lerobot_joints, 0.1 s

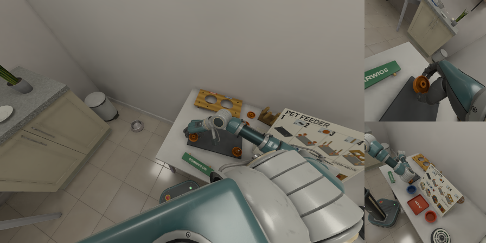R joints -13 52 -14 119 65 -55 -37, 355 -184 80, 1 0 -100, 49 87 1, 46, tips 15 14 124, 24 75 125, 6 75 125, -11 42 56, -22 42 51. Torso joints 840. Base. Camera 114 -28 725, 47 -17 -86, -35 -94 0
{"j1.pos": -12.6, "j2.pos": 52.1, "j3.pos": -14.0, "j4.pos": 118.8, "j5.pos": 65.1, "j6.pos": -54.8, "j7.pos": -37.2, "grip.pos": 48, "thumb_x.pos": 15.1, "thumb_y.pos": 14.1, "thumb_z.pos": 124.3, "index_x.pos": 24.1, "index_y.pos": 75.2, "index_z.pos": 125.4, "middle_x.pos": 6.5, "middle_y.pos": 75.3, "middle_z.pos": 125.2, "ring_x.pos": -10.5, "ring_y.pos": 42.3, "ring_z.pos": 55.9, "little_x.pos": -22.1, "little_y.pos": 42.0, "little_z.pos": 50.9, "t1.pos": 840.2, "forward.pos": 0.0, "left.pos": 0.0, "turn_left.pos": 0.0}

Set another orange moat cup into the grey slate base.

{"j1.pos": -12.7, "j2.pos": 51.5, "j3.pos": -14.5, "j4.pos": 117.9, "j5.pos": 64.8, "j6.pos": -54.2, "j7.pos": -38.0, "grip.pos": 33, "thumb_x.pos": 17.5, "thumb_y.pos": 34.1, "thumb_z.pos": 121.3, "index_x.pos": 22.8, "index_y.pos": 66.1, "index_z.pos": 124.3, "middle_x.pos": 6.3, "middle_y.pos": 65.9, "middle_z.pos": 122.9, "ring_x.pos": -10.8, "ring_y.pos": 42.5, "ring_z.pos": 55.6, "little_x.pos": -21.4, "little_y.pos": 41.2, "little_z.pos": 51.4, "t1.pos": 840.2, "forward.pos": -0.1, "left.pos": -0.1, "turn_left.pos": 0.0}
